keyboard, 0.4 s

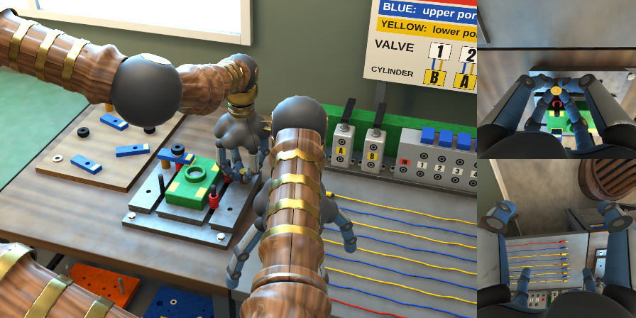R 72 730 659, 0 100 0, -34 0 94, 195, tips 0 -110 179, 109 0 179, 0 109 179, -109 0 179. L -12 883 1096, 1 100 2, 43 1 -90, 18, tips 0 18 178, 19 -1 179, 0 -19 178, -19 -1 179. Base. Camera 952, -2 61 79, 100 3 0

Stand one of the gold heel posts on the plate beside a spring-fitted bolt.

R> s1 L> f4 x15
